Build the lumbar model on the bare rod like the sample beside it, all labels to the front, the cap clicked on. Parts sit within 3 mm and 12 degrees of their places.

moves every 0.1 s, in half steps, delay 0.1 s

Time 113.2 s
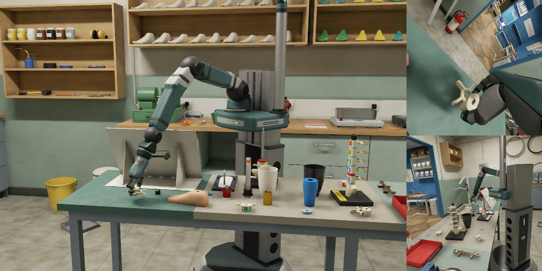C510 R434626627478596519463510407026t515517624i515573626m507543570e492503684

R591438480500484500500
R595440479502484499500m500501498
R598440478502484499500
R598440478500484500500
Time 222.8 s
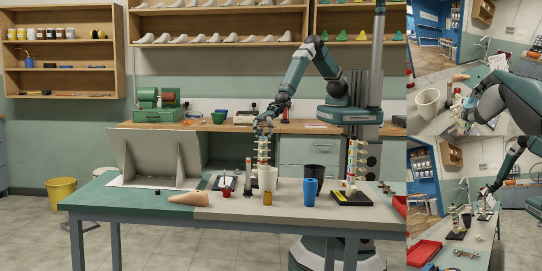C510 R571582679498584446402488485031t515515625i515579626m506544570e644476753

Ri500504500m500500503
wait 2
Rm500500501
hold
R499496502
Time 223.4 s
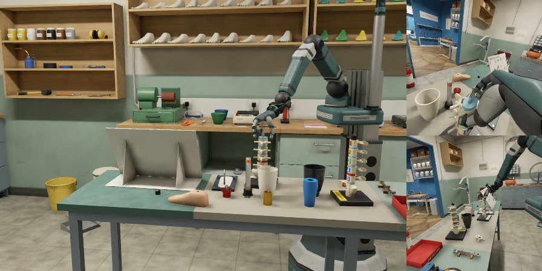C510 R571582679498584446402488485041t515508625i515585626m506544574e644476753

R499488502
R496478513500502500500
R491468537500506500500
R509474555501504502500
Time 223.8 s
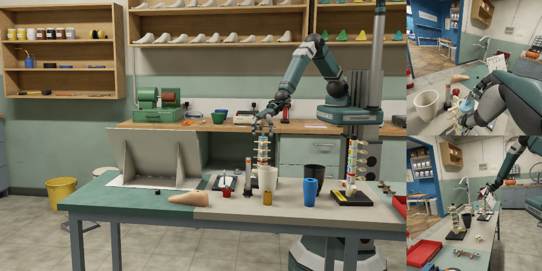C510 R570578681497584446402488486041t515508625i515585626m506544574e645475754

R545498561507496506500
R576520553512488508500
R595534540516482511500
R603542525516476511500
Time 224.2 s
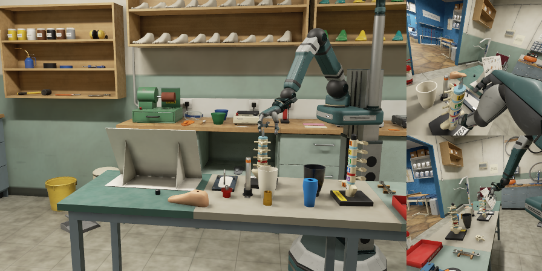C510 R584580694495588452404483478041t515508625i515585626m506544574e651467760

R607548512515472513500
R607552497515470513500
R603554482513466514500
R601556468511464513500
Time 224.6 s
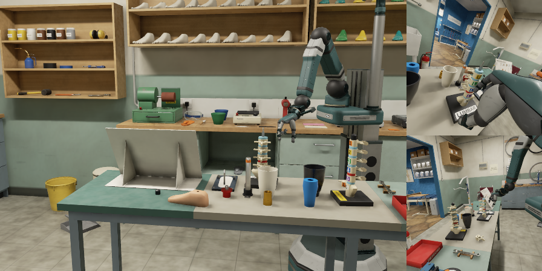C510 R604590696495592460412477458041t515508625i515585626m506544574e654467757

R600558462510464515500
R599558460508462515500
R599558458508462517500
R601558458506462516500
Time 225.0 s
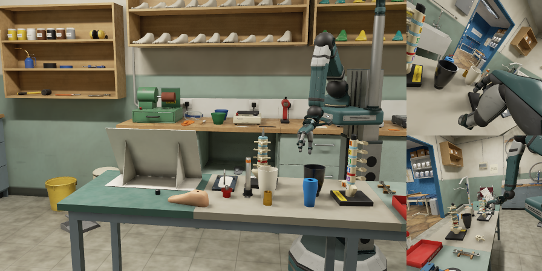C510 R628604688493594466433471432041t515508625i515585626m506544574e657477741

R601558458504464516500
R599556460501464517500
R598556462499464516500
R589552465500468515500
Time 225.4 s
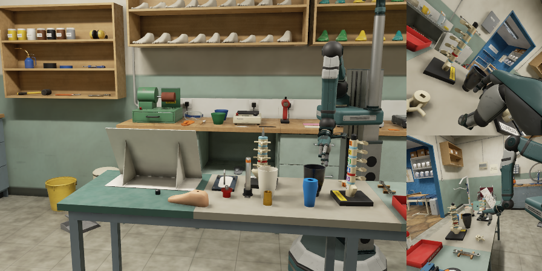C510 R646615680491594466455466417041t515508625i515585626m506544574e661486730

R573542471499474512500
R549526481498482508500
R523510492
hold
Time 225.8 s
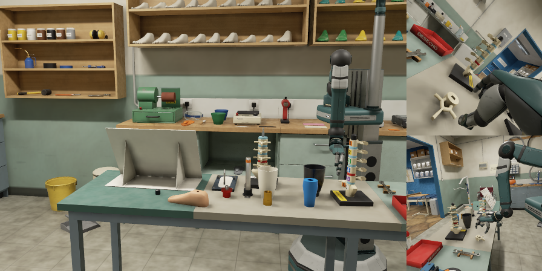C510 R659623675489593464473463411041t515508625i515585626m506544574e669496721

R502500501
R502500501
hold
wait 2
R518512495500496500500
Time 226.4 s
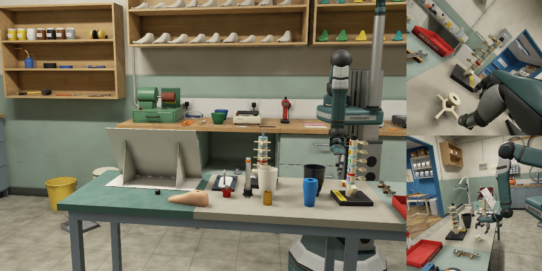C510 R659623675489593464473462411041t515508625i515585626m506544574e669496720

R534524491500492500500
R529534492500492500500
R523538494500494500500
R530526490500492500500
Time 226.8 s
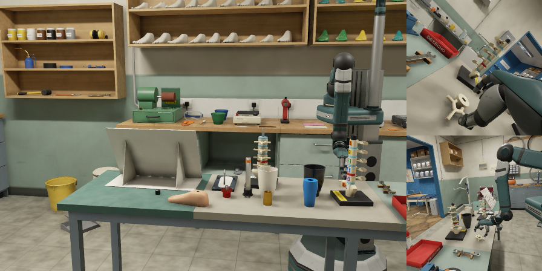C510 R664627673490593464476462410041t515508625i515585626m506544574e672501717

R543508479500490500500
R546500470500488500500
R539498459500490500500
R528500454500492500500
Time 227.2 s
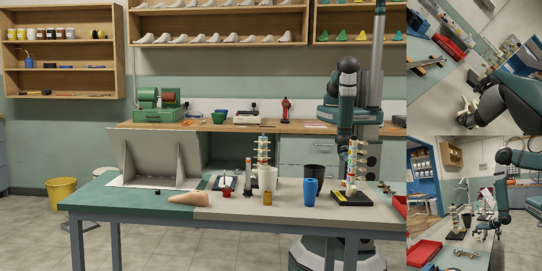C510 R673631668493593463484463409041t515508625i515585626m506544574e678504715

R517500447
R505498445500498500500
R495498446
R484500454500502500500
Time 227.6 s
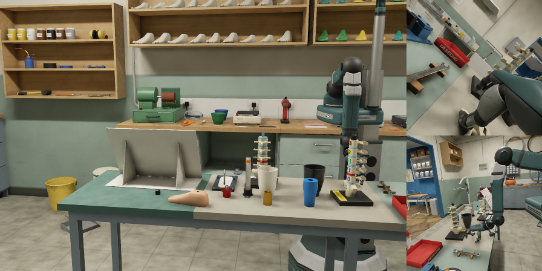C510 R676631656494593463487463408041t515508625i515585626m506544574e680505714

R477500464500504500500
R478498475498504499500
R484498485
R491498493500502500500
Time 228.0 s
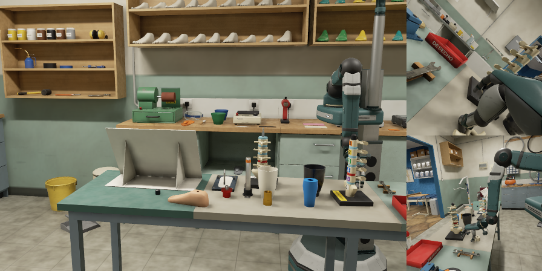C510 R672631649494593463485462409041t515508625i515585626m506544574e678507714

R498496499
R503480503500500500500
R504462507501500498500
R493456523506512485500
